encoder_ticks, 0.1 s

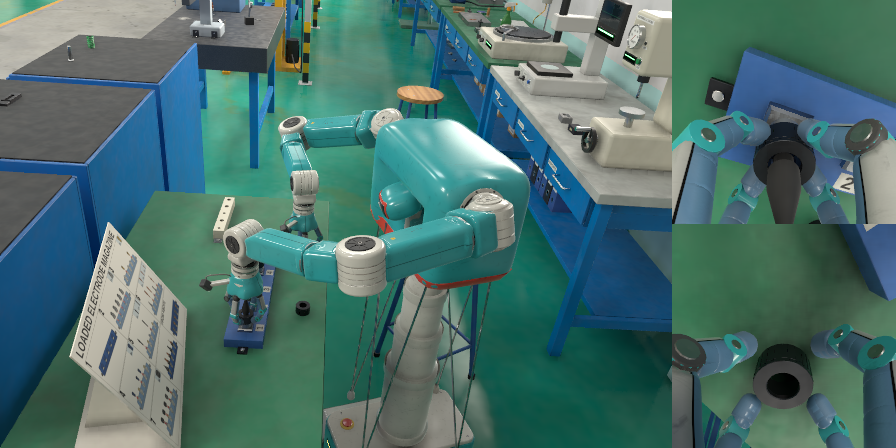R joints 57 55 -70 130 -110 87 2, 315 -194 19, 0 1 -100, -11 -99 -1, 49, tips 0 -31 123, 31 0 123, 0 31 123, -31 0 123. L joints 84 32 -82 72 -89 79 14, 536 114 61, 0 -1 -100, 74 -67 1, 29, tips 0 21 123, 21 0 122, 0 -21 122, -22 0 123. Torso joints 462. Base. Camera 706 1149 936, -29 -81 -51, -95 30 7
2700,2671,1247,3531,793,3039,2070,49,0,-31,123,31,0,123,0,31,123,-31,0,123,2999,2411,1121,2865,1032,2946,2205,29,0,21,123,21,0,122,0,-21,122,-22,0,123,462,0,0,2048

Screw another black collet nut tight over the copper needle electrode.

2701,2671,1248,3531,793,3039,2070,49,0,-31,123,31,0,123,0,31,123,-31,0,123,2997,2413,1120,2868,1029,2947,1912,14,0,-5,108,-10,0,102,0,12,101,13,0,100,462,0,0,2048
